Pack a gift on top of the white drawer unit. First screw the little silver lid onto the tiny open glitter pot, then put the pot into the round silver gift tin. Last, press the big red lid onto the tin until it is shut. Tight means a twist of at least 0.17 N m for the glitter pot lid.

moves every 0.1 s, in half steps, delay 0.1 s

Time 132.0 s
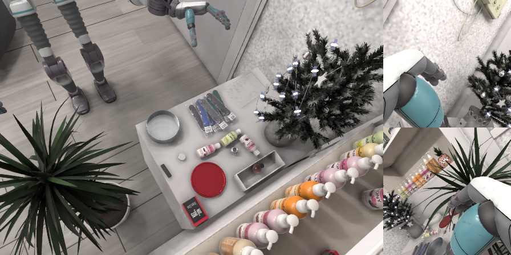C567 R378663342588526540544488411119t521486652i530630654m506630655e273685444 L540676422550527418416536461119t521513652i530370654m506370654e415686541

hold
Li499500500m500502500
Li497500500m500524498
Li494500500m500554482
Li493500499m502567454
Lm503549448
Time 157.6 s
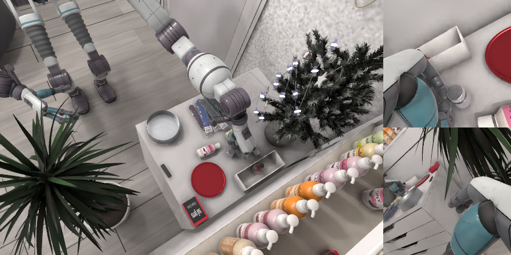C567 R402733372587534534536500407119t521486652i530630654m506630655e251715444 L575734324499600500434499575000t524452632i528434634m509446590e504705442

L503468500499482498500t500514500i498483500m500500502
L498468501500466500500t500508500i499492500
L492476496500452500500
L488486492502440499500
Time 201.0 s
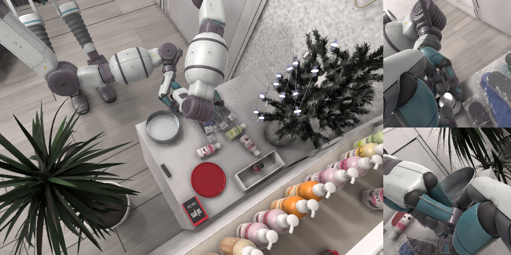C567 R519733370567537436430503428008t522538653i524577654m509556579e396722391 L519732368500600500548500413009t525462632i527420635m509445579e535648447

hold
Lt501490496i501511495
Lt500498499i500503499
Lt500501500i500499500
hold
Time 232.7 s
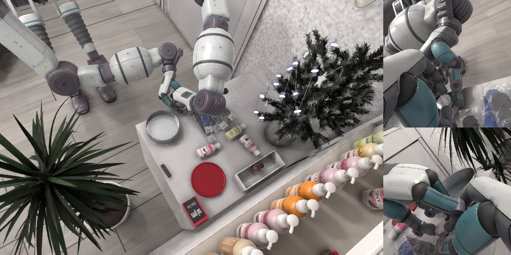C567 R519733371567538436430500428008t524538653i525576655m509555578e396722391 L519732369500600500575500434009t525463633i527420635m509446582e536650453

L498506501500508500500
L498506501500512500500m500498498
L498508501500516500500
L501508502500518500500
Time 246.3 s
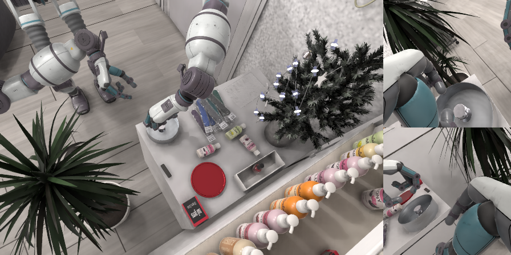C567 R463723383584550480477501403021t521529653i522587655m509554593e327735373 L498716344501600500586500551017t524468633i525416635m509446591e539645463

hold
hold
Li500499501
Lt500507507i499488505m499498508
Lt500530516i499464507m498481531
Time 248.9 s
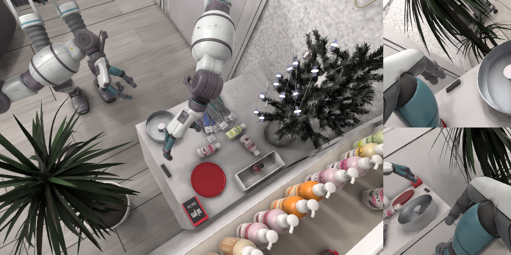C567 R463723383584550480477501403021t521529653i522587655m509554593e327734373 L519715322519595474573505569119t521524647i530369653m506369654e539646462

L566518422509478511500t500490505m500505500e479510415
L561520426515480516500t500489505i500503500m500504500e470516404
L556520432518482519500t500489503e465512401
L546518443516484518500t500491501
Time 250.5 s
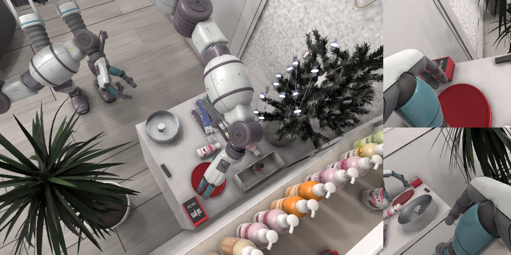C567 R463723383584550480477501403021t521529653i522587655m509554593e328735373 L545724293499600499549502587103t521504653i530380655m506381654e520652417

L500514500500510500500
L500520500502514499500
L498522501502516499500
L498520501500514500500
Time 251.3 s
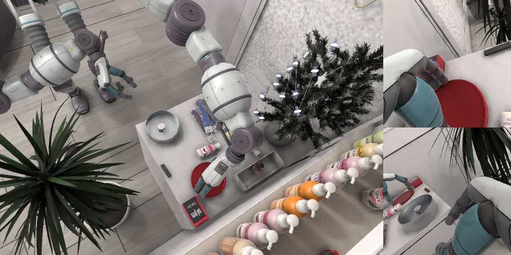C567 R463723383584550480477501403021t521529653i522587655m509554593e328735373 L544729293499600499560501580103t521504653i530380655m506380654e514655410

L500502500
L500506500
L500508500
L502508499
L500500500
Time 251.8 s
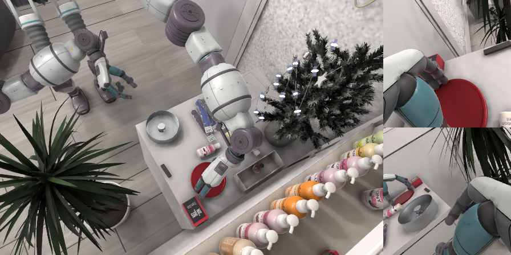C567 R463723383584550480477501403021t521529653i522587655m509554593e328735373 L544730293500600499560501580103t521504653i530380655m506381654e514655409

hold
hold
hold
hold
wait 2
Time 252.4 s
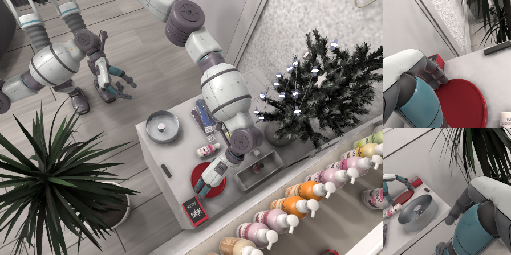C567 R463723383584550480477501403021t521529653i522587655m509554593e328735373 L544730293500600499560501580103t521504653i530380655m506380654e514655409

L502504499
L500508500
L495510504
L489510509
L481508515t501499500m500499501
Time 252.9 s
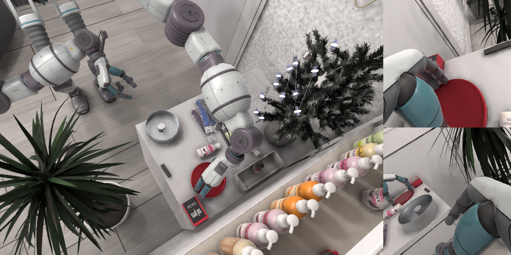C567 R462723383584550480477501403021t521529653i522587655m509554593e328735373 L544730293500600498560501580103t520504653i530380655m505381654e514656410

L472508517t502499500
L464508516
L456510509m502500501
L453508502
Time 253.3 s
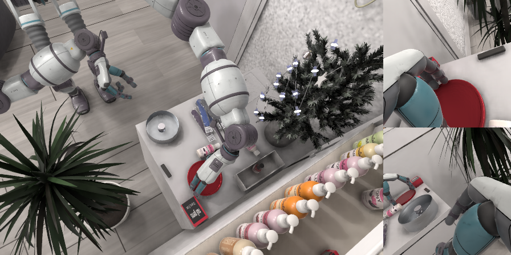C567 R463723383584550480477501403021t521529653i522587655m509554593e327735373 L540730296500600498560502580103t521504653i530380655m505380654e519657418

L452508497t502499501
L455508495
L459510494t501499500
L467510493m501498500
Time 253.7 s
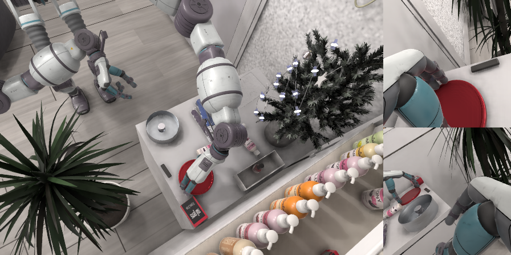C567 R463723383584550480477501403021t521529653i522587655m509554593e328735373 L531730296500600498560502580103t522504653i530380655m506381655e521657422

L472508494t500499500
L478508495m501497500
L483508495
L489508499m501496500
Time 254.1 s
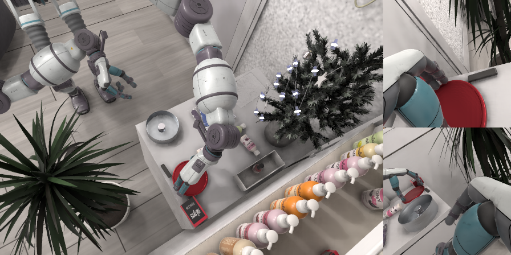C567 R463723383584550480477501403021t521529653i522587655m509554593e328735373 L525730295500600498560502580103t522504653i530380655m506382655e521658422

Lt500498500
Lm500497500
hold
L500500500500500500500
L499498498
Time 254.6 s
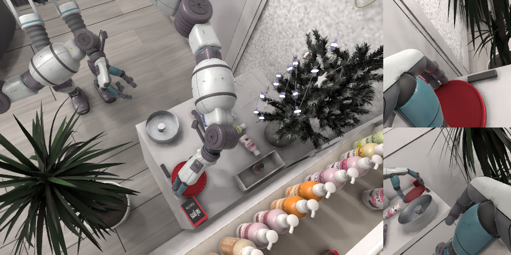C567 R463723383584550480477501403021t521529653i522587655m509554593e328735373 L524730294500600498560502580104t521504653i530380655m507379654e521658422

L499494498503502500500t500500501i500499500m499499500
L497492500503510500500t500504500i500496500m499498500
L499494498502518499500t500502500i500499500m499501500
L502500499503526498500t500504500i500497500m500498500
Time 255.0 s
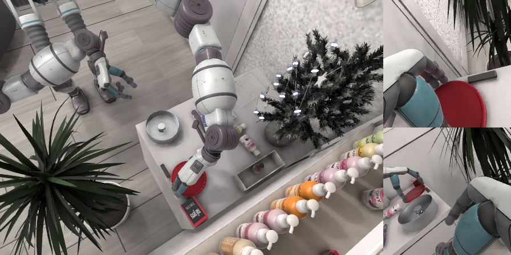C567 R463723383584550480477501403021t521529653i522587655m509554593e328735373 L524729294499600499562501578106t521504654i530379655m506377654e521657421

L503500498505532496500t500502500i500499500m500499500
L502498496503532498500t500505499i500496500m500495500
L500498497503530498500t500501500i500499500m500498500
L502498499503526498500t500504499i500496499m500496500
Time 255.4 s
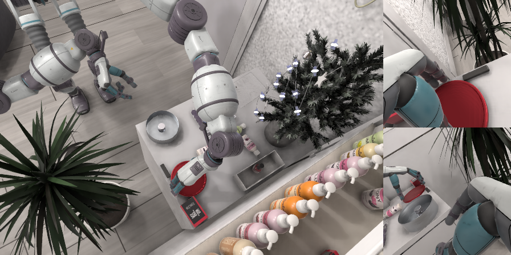C567 R463723383584550480477501403021t521529653i522587655m509554593e328735373 L524729294501600501577499564113t521508653i530375655m506375654e515657412

L502498499503522498500t500501500i500499500m500499500
L502500499503512498500t500503499i500496499m500496500
Lt500506497i500495497m500494498
L500500500t500510495i500492495m500491496
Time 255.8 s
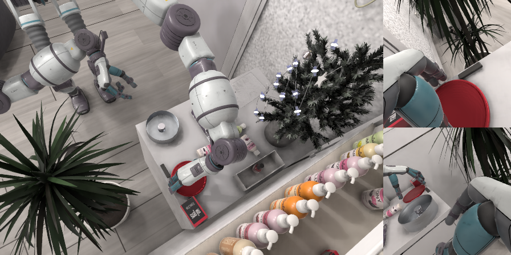C567 R463723383584550480477501403021t521529653i522587655m509554593e328735373 L525728294502600501586497551119t521511653i530372654m506373654e510656405

Lt500511494i500486493m500489494
Lt500512493i500487492m500489493
Lt499511493i500488491m500489492
Lt500509495i500493494m500492494
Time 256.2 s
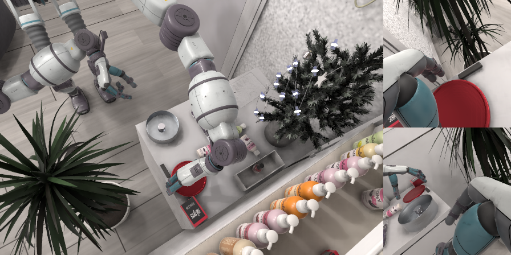C567 R463723383584550480477501403021t521529653i522587655m509554593e327735373 L525728294503600502586496551119t521524646i530359648m505360648e509656404

Lt500505497
hold
hold
hold
L498512501502500499500
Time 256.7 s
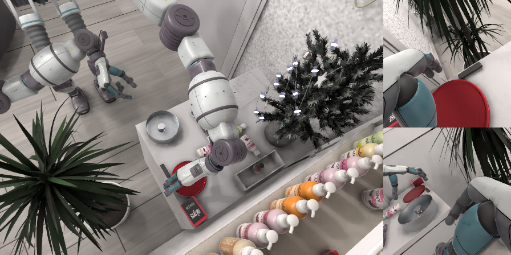C567 R463723383584550480477501403021t521529653i522587655m509554593e327735373 L525728294503600502586496551119t521532641i530353642m505352643e509656404

L498522501502502496500
L497530500
L497530500500500497500
L497526500
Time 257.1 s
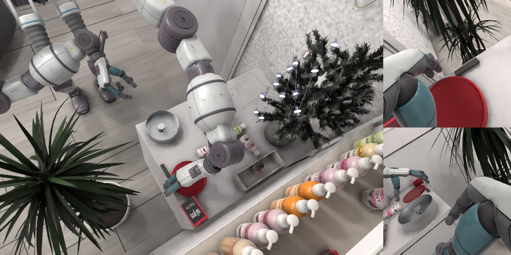C567 R463723383584550480477501403021t521529653i522587655m509554593e328735373 L524733294505600503586494550119t521532641i530353642m505352643e508657403

L499518498
hold
hold
hold
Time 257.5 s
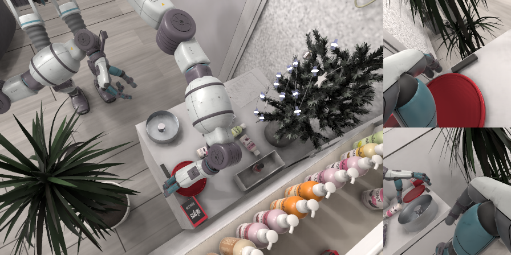C567 R463723383584550480477501403021t521529653i522587655m509554593e328735373 L524736294505600503586494551119t521532641i530353642m505352643e506659402

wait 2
L500504500
L500506500
L500508500
L500508500
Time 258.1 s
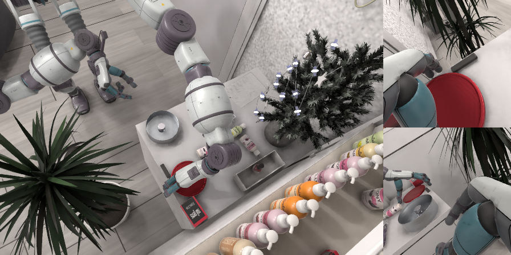C567 R463723383584550480477501403021t521529653i522587655m509554593e327735373 L524737294506600503586494551119t521532641i530353642m505352643e506659402

L500508500e499496498
L500498500e501500502
hold
L501500502
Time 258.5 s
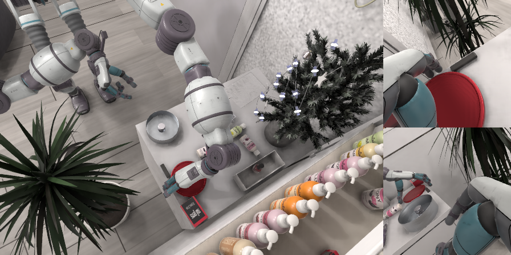C567 R463723383584550480477501403021t521529653i522587655m509554593e328735373 L524737294506600504586493551119t522532641i530353642m505352643e506659402

hold
hold
hold
L496500498
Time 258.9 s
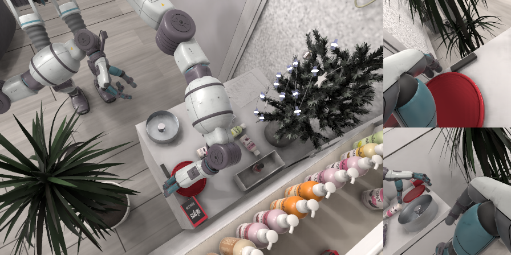C567 R463723383584550480477501403021t521529653i522587655m509554593e327735373 L524737294506600503586493551119t521532641i530353642m505352643e506660402

L492500496t500498501i500502501m500501501
L493498495i500501500m501500500
Lt500496502i500502501m500501500
L500498500t500494503i500503501m500502500
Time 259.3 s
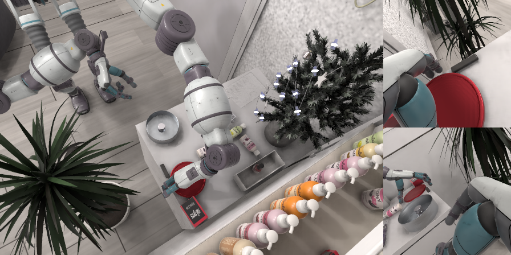C567 R463723383584550480477501403021t521529653i522587655m509554593e328735373 L523737293506600503586493551119t521531641i530354642m506352643e506660402

Lt500493503i500504502m500502501
L500498500t500496502i500502501
Lt500496502i500502501
Lt500496502i500502501m500501501
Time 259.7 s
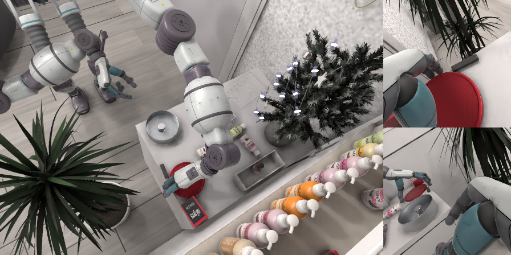C567 R463723383584550480477501403021t521529653i522587655m509554593e327735373 L523736293506600503586493551119t521527644i530357644m506354644e506659402

Lm500502501
Lt500496501i500502501m500502501
Lt500496501i500502501m500502501
Li500502501
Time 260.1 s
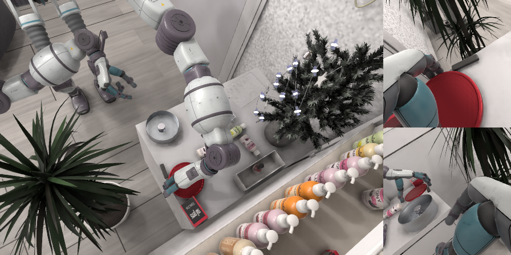C567 R463723383584550480477501403021t521529653i522587655m509554593e327735373 L523736293506600504586493551119t521524645i530359645m506356645e506659402

Lt500497501i500501501m500501501
Lt500496502i500501501m500501501
Li500501501m500501501
Lt500496502i500502501m500502501
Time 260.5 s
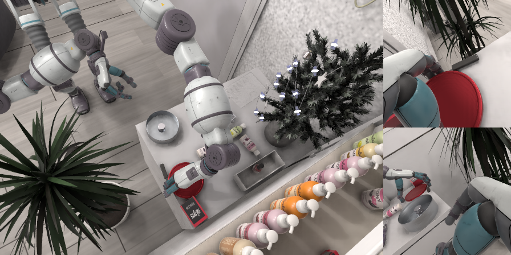C567 R463723383584550480477501403021t521529653i522587655m509554593e327735373 L523736293506600504586493551119t521523645i530361646m506357646e506659402

Li500502501
Lt500495502i500501501
Li500501501
Lm500501501
Lt500495502
Li500502501m500501501
Lm500501501
Lt500495502m500501501
Li500502502m500502501
Li500503502
L500502500t500494502
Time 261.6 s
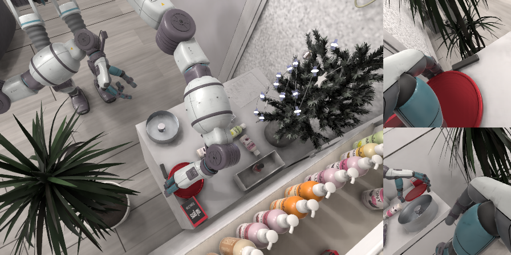C567 R463723383584550480477501403021t521529653i522587655m509554593e327735373 L523736293506600504586493551119t522521647i530363648m506361648e506659402

L500496500i500504501m500501500
L500488500m500501501
L500478500
L500466500i500504502m500501501
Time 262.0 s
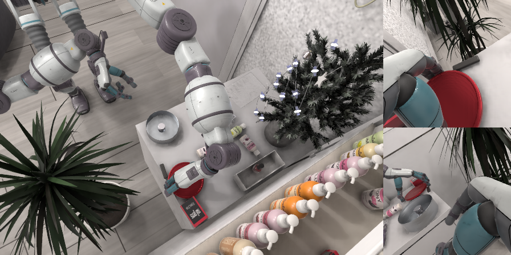C567 R463723383584550480477501403021t521529653i522587655m509554593e327735373 L523734293506600504586493551119t522519648i530363648m506362649e507659403

L499452498i500505502m500502500
L500446500
L500448500
L501464502
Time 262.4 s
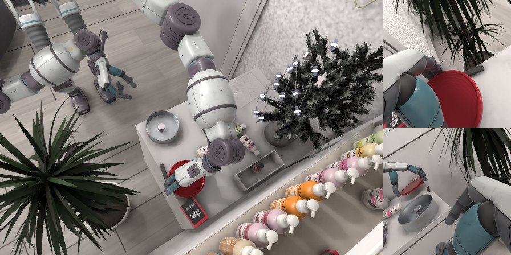C567 R463723383584550480477501403021t521529653i522587655m509554593e328735373 L523726293506600503586493551119t522519648i530362648m506362649e510655405

L500482500
hold
hold
hold
L493498513e519496524
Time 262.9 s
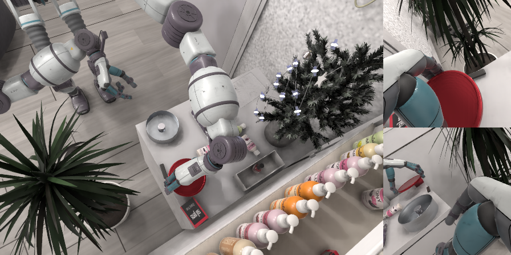C567 R463723383584550480477501403021t521529653i522587655m509554593e328735373 L523721293506600503586494551119t522518648i530362648m506362649e511653406

L486496531t499496501i499506502m500502501e539498549
L481494551e551504574
L474494564498500501500e556508586
L467494577498500501500e558506599
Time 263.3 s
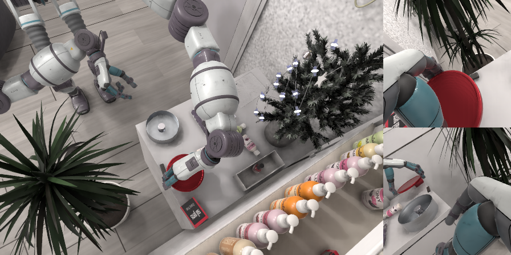C567 R463723383584550480477501403021t521529653i522587655m509554593e327735373 L520720299506600503586493551119t522519648i530363648m506362649e518653414

L461494587498500501500e555504605
L458496595e549504604
L456498593498500501500e542502602
L455504592e535502595
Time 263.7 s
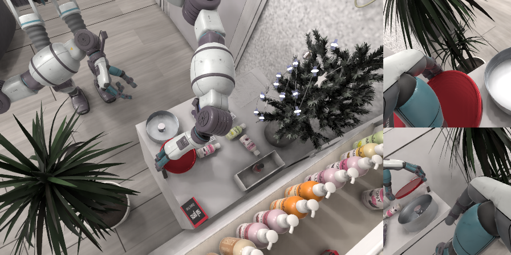C567 R463723383584550480477501403021t521529653i522587655m509554593e327735373 L513719316507600502586493551119t522519648i530363648m506362649e529654435

L454506587e527502586
L457508580e520502573
L461508569e515502564
L469508558e511500553
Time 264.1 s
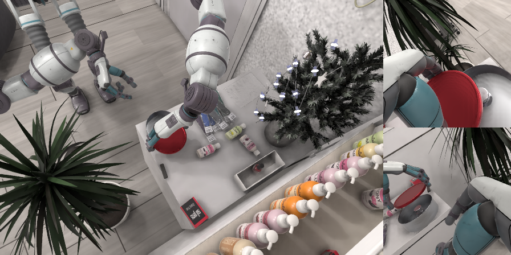C567 R463723383584550480477501403021t521529653i522587655m509554593e327735373 L503720334507600501586493551119t522519648i530363648m506362649e535654454

L474508548500500500500
L480506536
L484504525
L492502512
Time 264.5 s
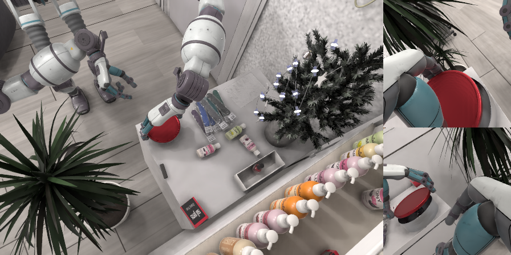C567 R463723383584550480477501403021t521529653i522587655m509554593e327735373 L498722344508600501586493551119t522519648i530363648m506362649e537654463

hold
hold
hold
L503504500
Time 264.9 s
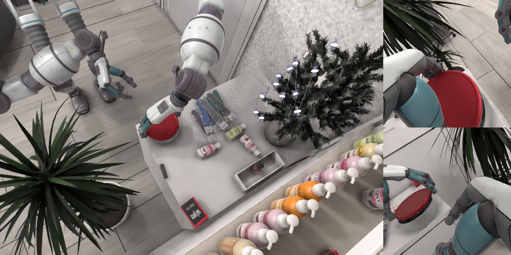C567 R463723383584550480477501403021t521529653i522587655m509554593e328735373 L497722346507600501586493551119t522519648i530363648m506362649e538654465

L503508500t499497501
L504510502
L504510502
L504508502
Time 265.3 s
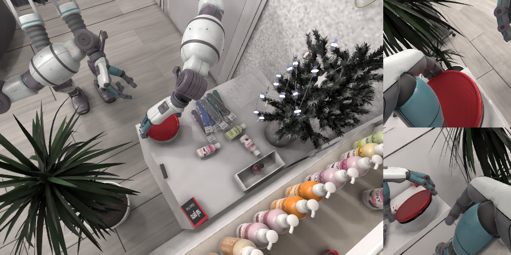C567 R463723383584550480477501403021t521529653i522587655m509554593e328735373 L497724346507600501586493551119t521519648i530363648m506363650e537655465

L501506502
hold
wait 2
L500502500
L500504500
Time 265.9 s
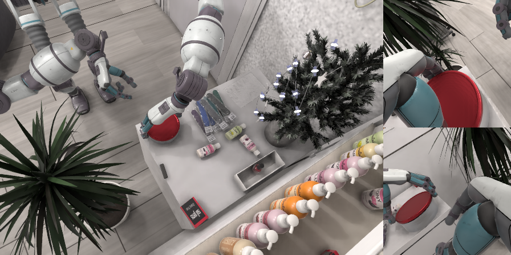C567 R463723383584550480477501403021t521529653i522587655m509554593e328735373 L498725347507600501586493551119t521519648i530363648m506363650e537655465

L500506500
L499506498
L499508498
L500500500
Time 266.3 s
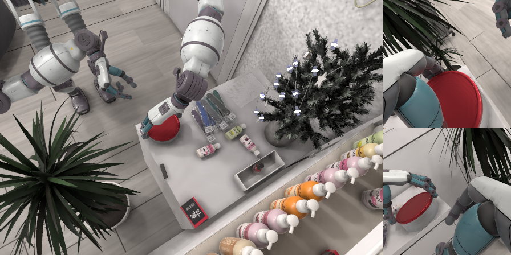C567 R463723383584550480477501403021t521529653i522587655m509554593e328735373 L498726346507600501586493551119t521519648i530363648m506363650e537655465

hold
hold
L500500500
hold
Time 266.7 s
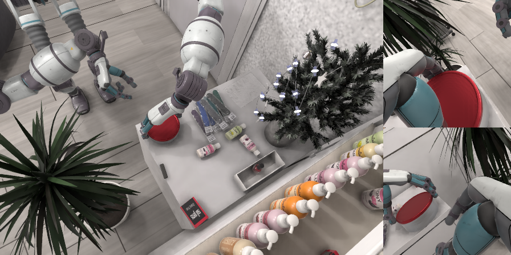C567 R463723383584550480477501403021t521529653i522587655m509554593e328735373 L498725346507600501586493551119t521519648i530363649m506363650e537656465

hold
Lt500496501i499506503m501502501
hold
L501500502
hold
L503502500
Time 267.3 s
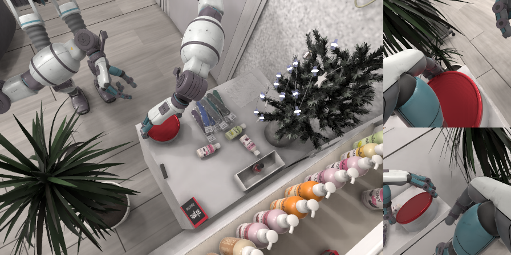C567 R463723383584550480477501403021t521529653i522587655m509554593e328735373 L498725347507600501586493551119t521519648i530363649m506363650e537655465

L503504500
L501506502
L500506500
L500506500
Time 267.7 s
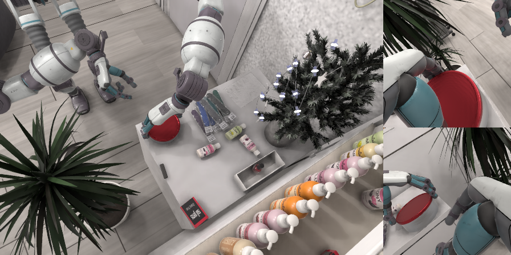C567 R463723383584550480477501403021t521529653i522587655m509554593e328735373 L498726347507600501586493551119t521519648i529363649m506363650e537656465

L500500500
hold
hold
hold
hold
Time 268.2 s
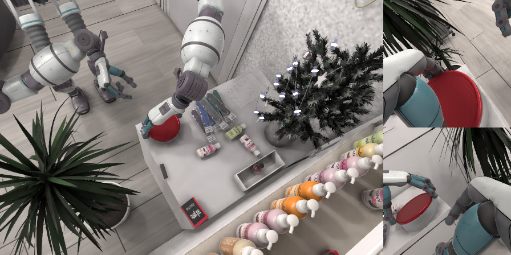C567 R463723383584550480477501403021t521529653i522587655m509554593e327735373 L498726347507600501586493551119t521519648i529363649m506363650e537656465

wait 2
L498500501t501496501m499502500
L497500502
L497500505
L497500505
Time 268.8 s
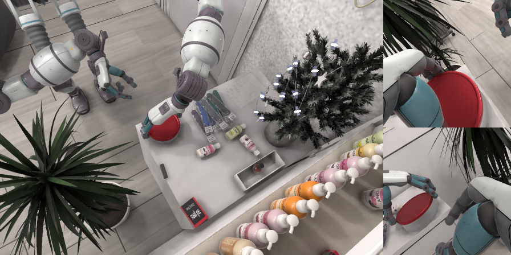C567 R463723383584550480477501403021t521529653i522587655m509554593e328735373 L498726347507600501586493551119t522519648i529363649m505364650e537656465

L498502501
L500504500
L500504500
L500504500
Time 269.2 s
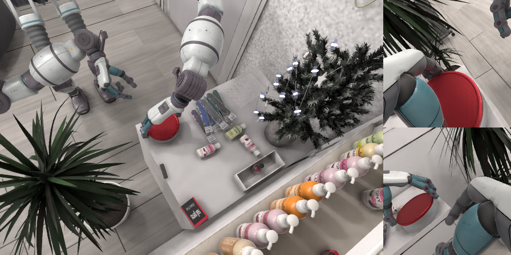C567 R463723383584550480477501403021t521529653i522587655m509554593e328735373 L497726347507600501586493551119t522519648i529363649m505364650e537656466

hold
L500504500t499496501i500506502m501502501
L500506500
hold
L500500500
hold
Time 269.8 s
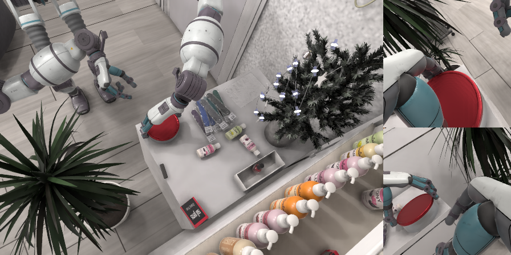C567 R463723383584550480477501403021t521529653i522587655m509554593e327735373 L497727347507600501586493551119t522519648i529363649m506364651e537656466

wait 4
Lt499498500i500503501m500501500
Lt499500500i500501500m499500500
Lt500501500i500499500m500499500
Lt500501499i500499499m500499499
Lt500501499i500499499m500499499
Lt500501499i500499499m500498499
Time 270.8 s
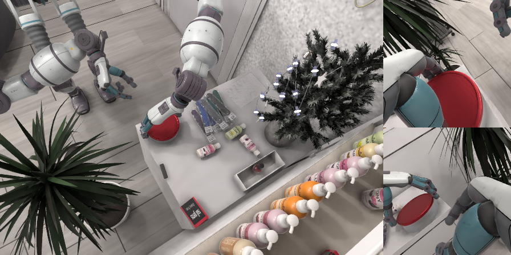C567 R463723383584550480477501403021t521529653i522587655m509554593e328735373 L497727347507600501586493551119t522521647i530361648m506363650e537656466

Lt500505497i500495496m500494496
Lt500507496i500494496m500493495
Lm500494496
Lt498503498
